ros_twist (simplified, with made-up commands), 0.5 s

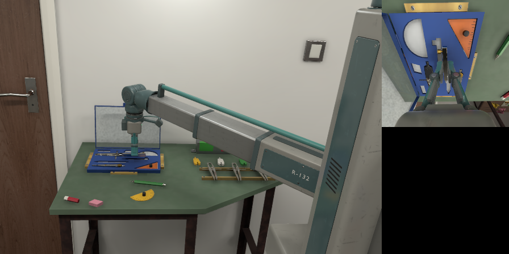R 645 595 55, 0 0 -100, -100 -3 0, 9. Camera -549 519 630, 93 -11 -36, -9 -99 6

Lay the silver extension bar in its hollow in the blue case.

twist: {linear: {x: 0.016, y: -0.011, z: -0.016}, angular: {x: 0.00, y: 0.00, z: -0.01}}
gripper: {position: 0.006}
